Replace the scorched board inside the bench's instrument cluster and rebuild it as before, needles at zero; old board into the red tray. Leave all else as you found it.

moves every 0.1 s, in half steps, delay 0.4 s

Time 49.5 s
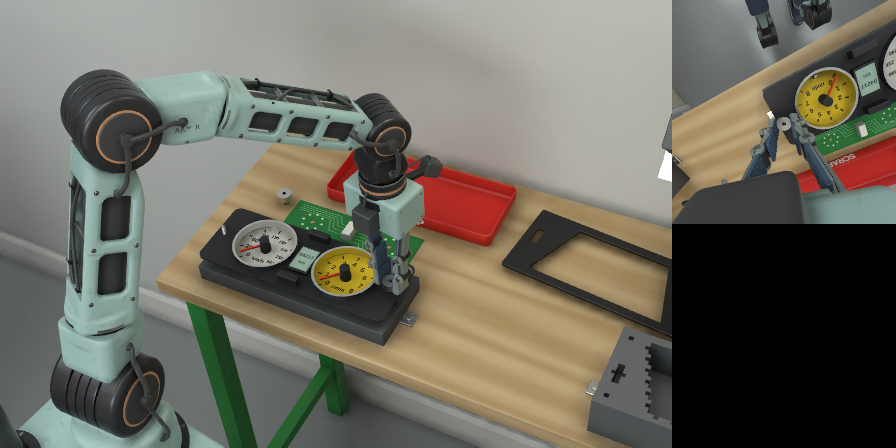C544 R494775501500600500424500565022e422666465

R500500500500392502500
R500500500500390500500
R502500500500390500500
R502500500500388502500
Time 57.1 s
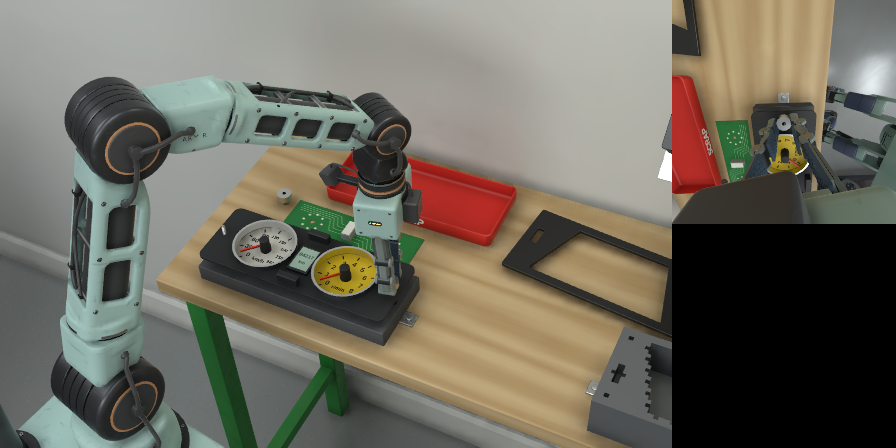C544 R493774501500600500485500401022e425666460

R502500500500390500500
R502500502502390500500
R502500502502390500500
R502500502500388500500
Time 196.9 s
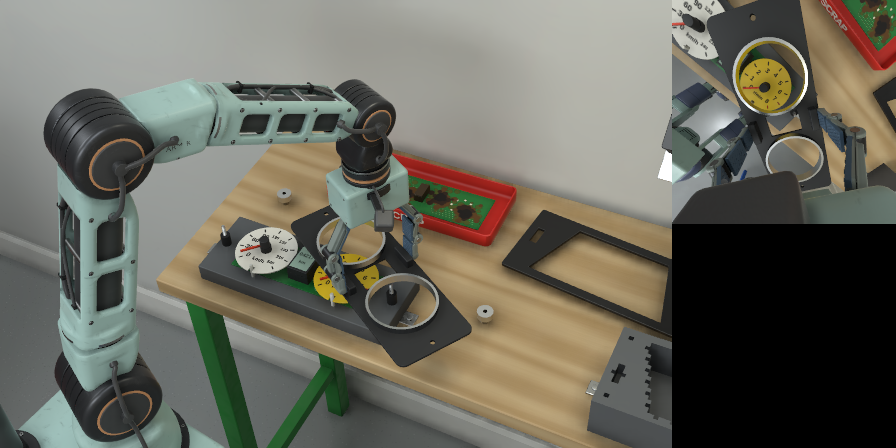C544 R487767501500600500585500553107e421663453

R440510543502466502500
R451514534500472500500
R467516524500480500500
R482512512
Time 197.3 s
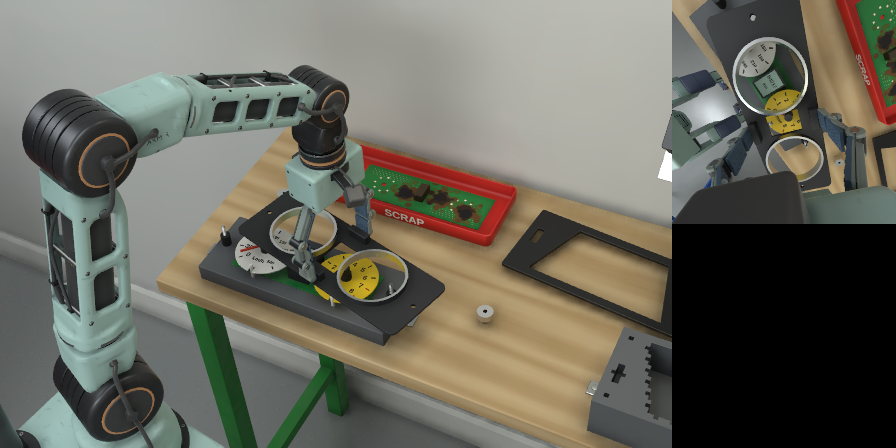C544 R471768512500600499564500577107e416663453

R496508501
hold
R500500500
hold
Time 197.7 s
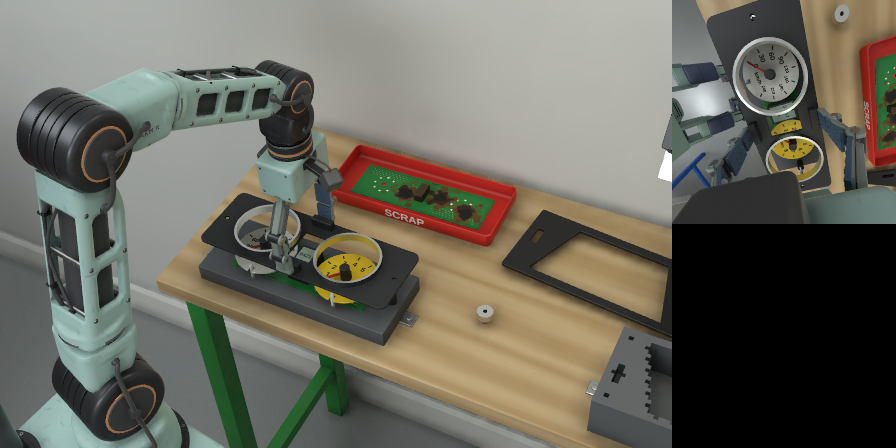C544 R462771519501600500549500587107e416663454

hold
hold
R498502502500498500500
R496504501
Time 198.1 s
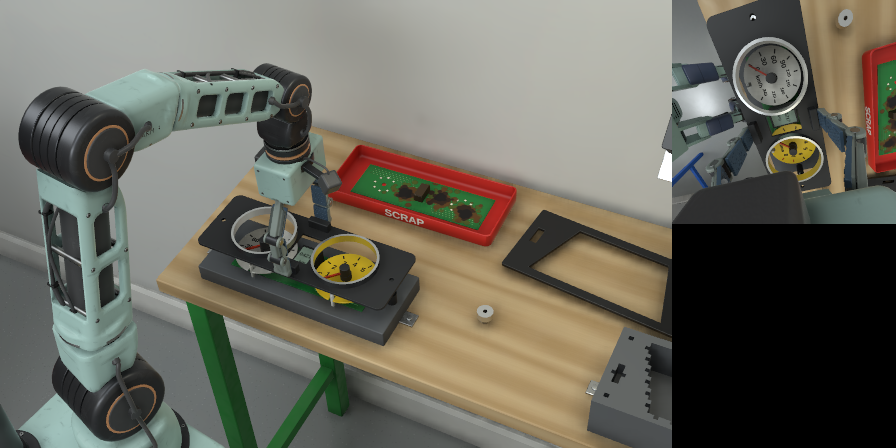C544 R461772519500600500548500587107e416663454

R496504501
R500504502
R500508500
R500512500
R500520500
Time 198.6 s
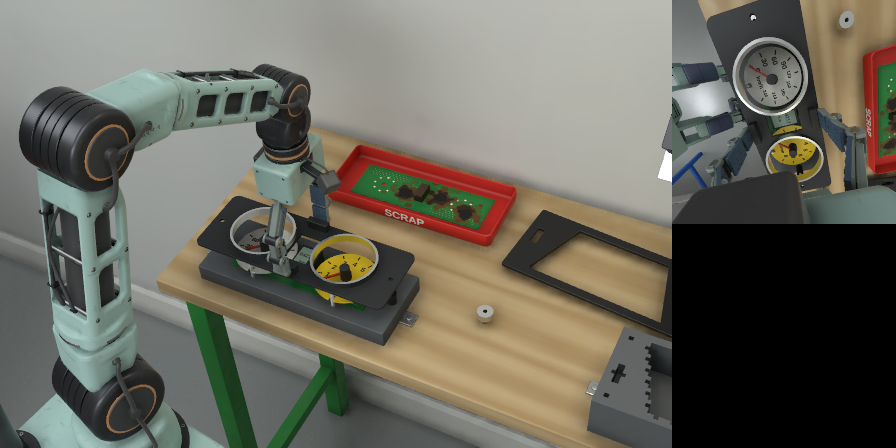C544 R460773519500600500548500588107e416663454

R500526500
R500524500
R500516500
R502512502
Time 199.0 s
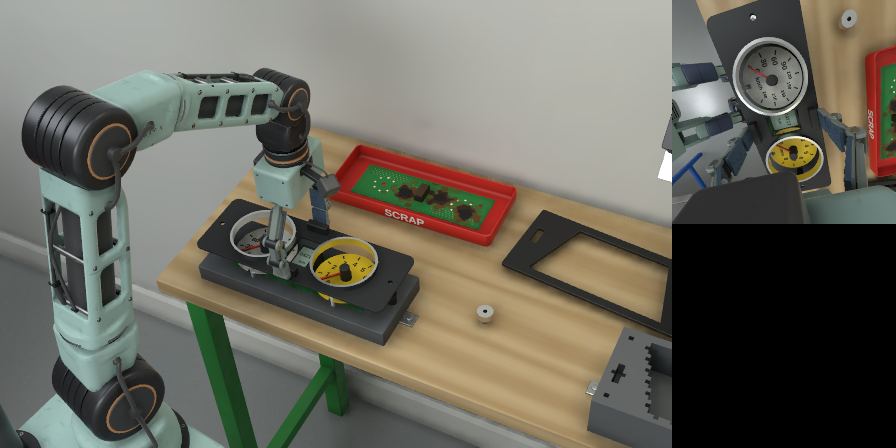C544 R460775519500600500548500588107e417663456

R500502500
hold
hold
R500502500500500502514
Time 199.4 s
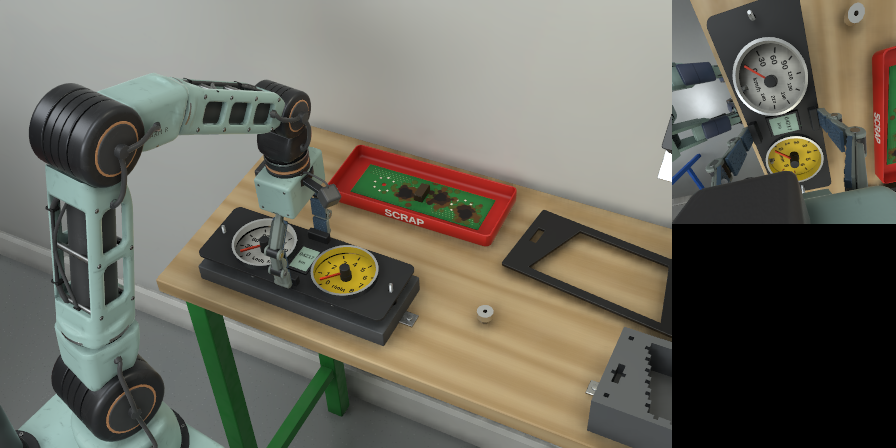C544 R460779519500600500548500588107e419664457

R500500500
hold
hold
hold
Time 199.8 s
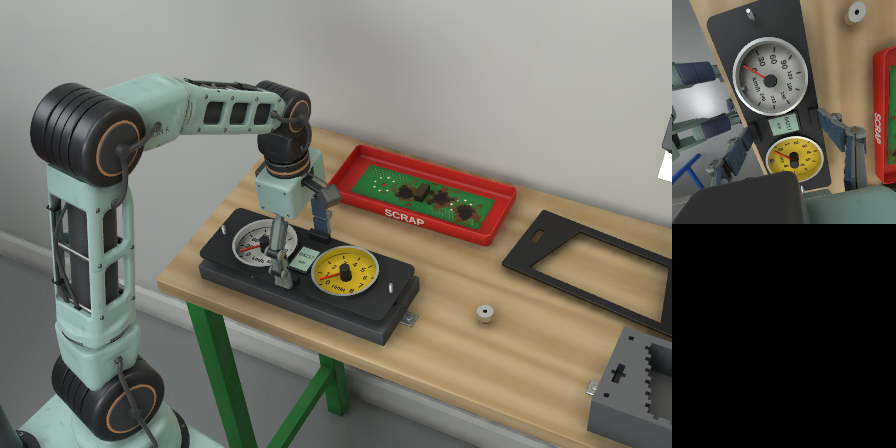C544 R460779519500600500548500588107e419664457

hold
hold
R500480500
R502460500500500500460
R511450495500500500460
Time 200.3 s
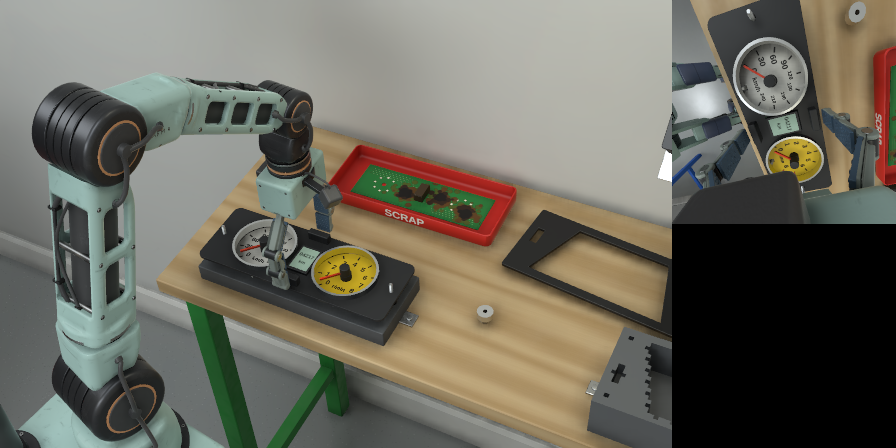C544 R460779519500600500548500588121e419664457

R528452489500502500460
R557462481500502500460
R584474472500502500460
R595488466500504500460
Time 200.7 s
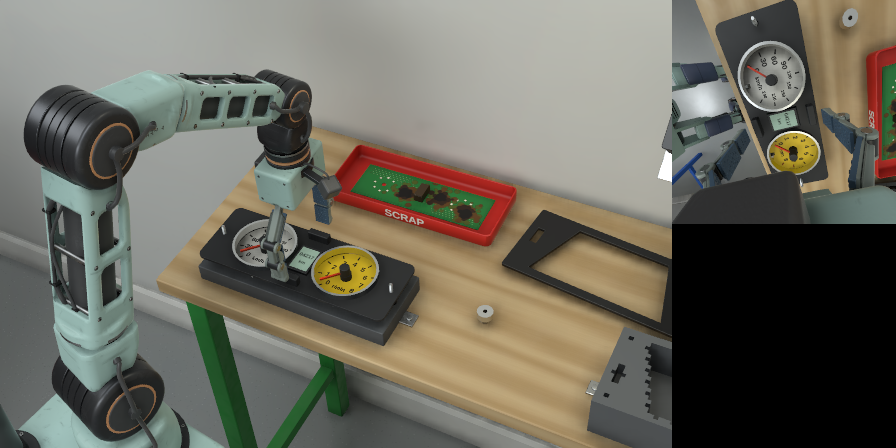C544 R461774519500600500547500588117e417663455

R599494464500504500468
R599500464
R599504464500502498500
R597510464500504498500
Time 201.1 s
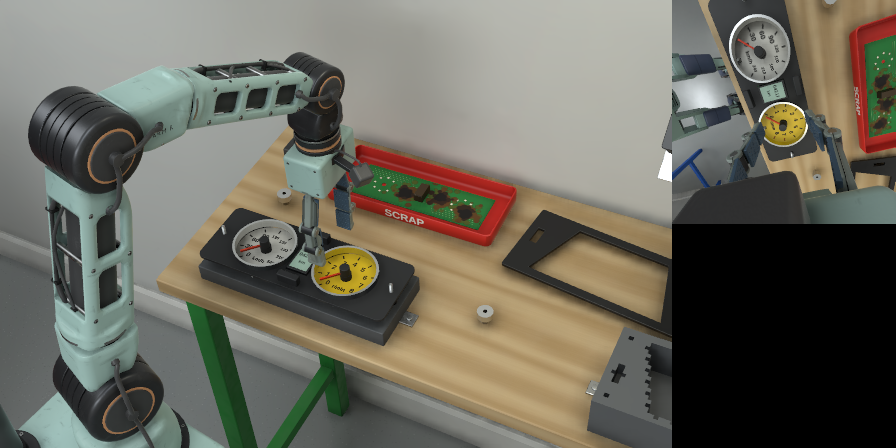C544 R475766514500600500549500587064e419663454

R599514464
R597522468498502498500
R595528466498504498500
R589540469500504498500
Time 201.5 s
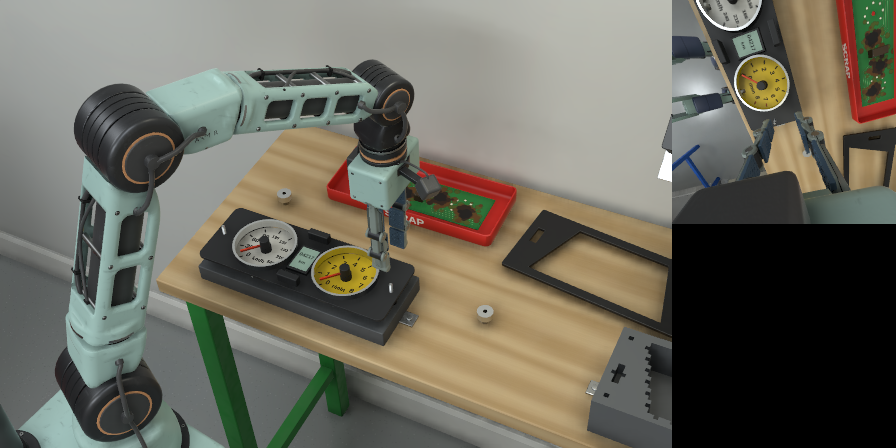C544 R497766506499600500551500586040e429666457

R578550474
R553554483500502498500
R528548489
R510528497
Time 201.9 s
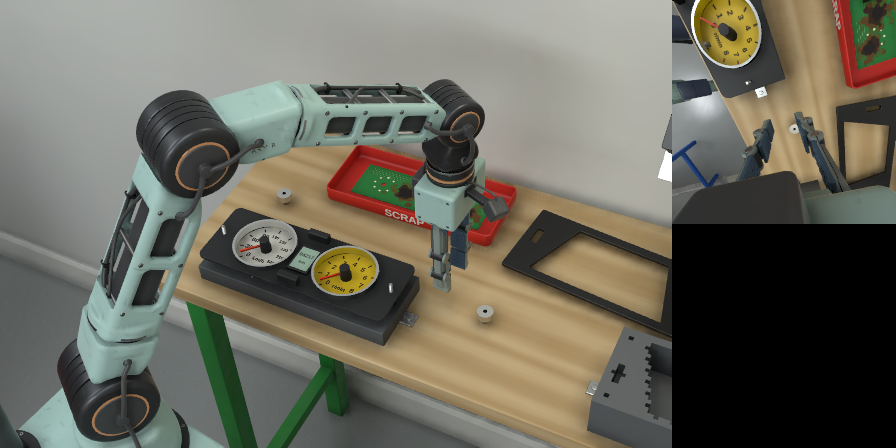C544 R518771499499600500553501585040e443672460

R502512500
hold
hold
hold
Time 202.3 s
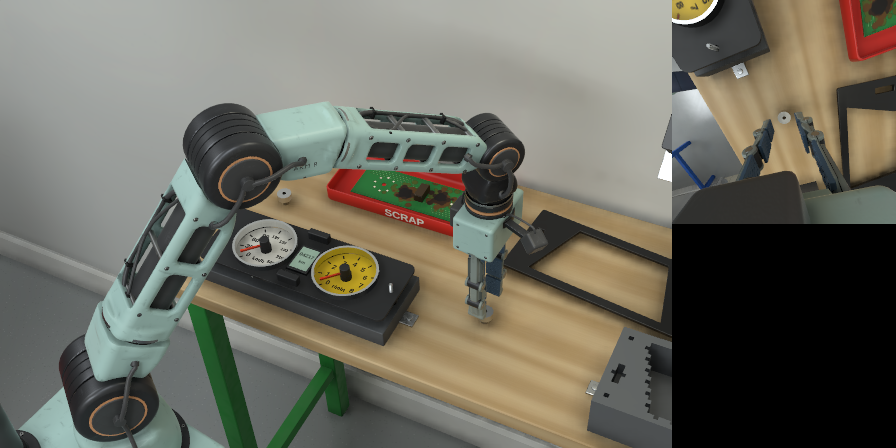C544 R528782495499600500554500584040e454679462

R498514502
R496528501
R498526502
R500514500
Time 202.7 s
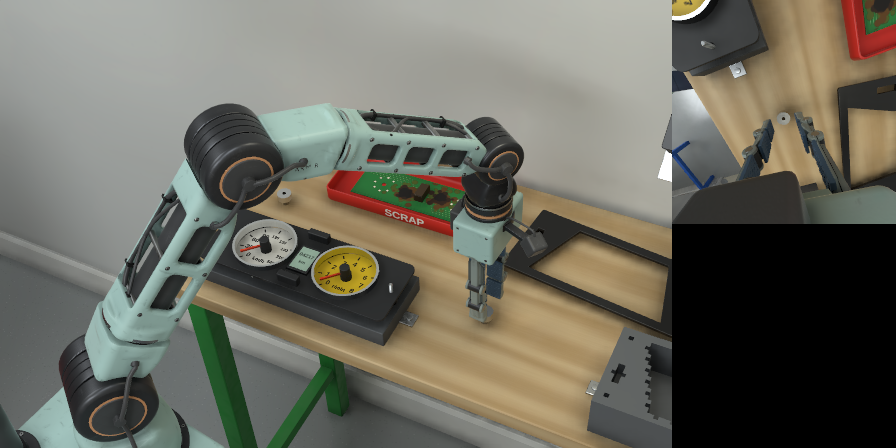C544 R528783495500600500554500584040e454679462

R500506500
hold
hold
R500500500500500500472
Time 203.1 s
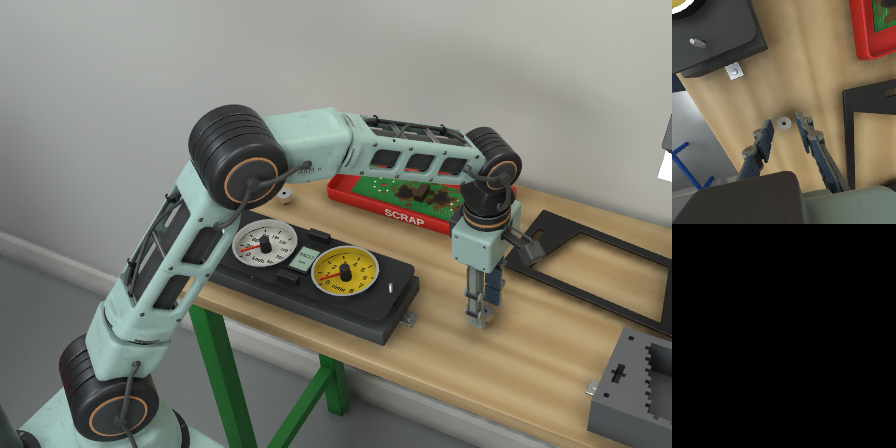C544 R528787496500600500554500584040e455680463

hold
R500502500
hold
hold
hold
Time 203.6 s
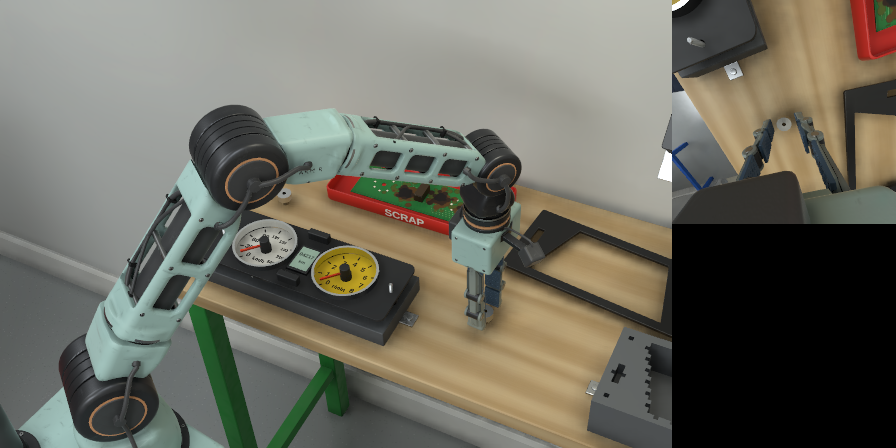C544 R528788496500600500554500584037e455680463

hold
hold
R498484500
R494464501
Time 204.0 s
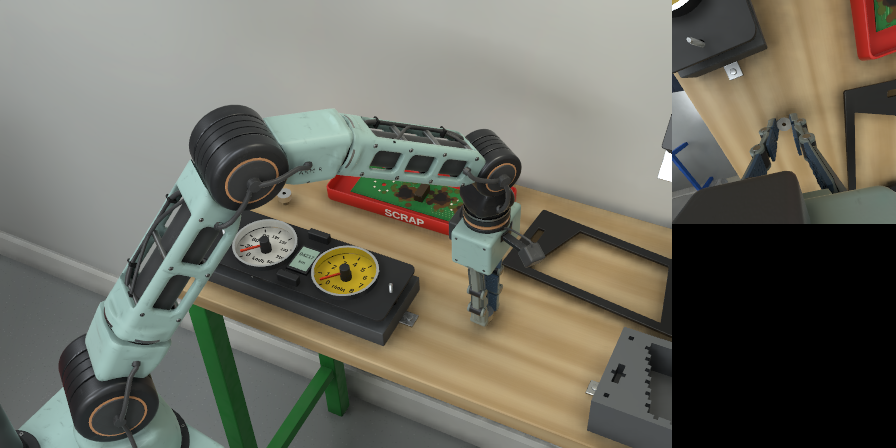C544 R528788496500600500554500584022e455680463

R481442504
R467428506
R448428510
R436434510
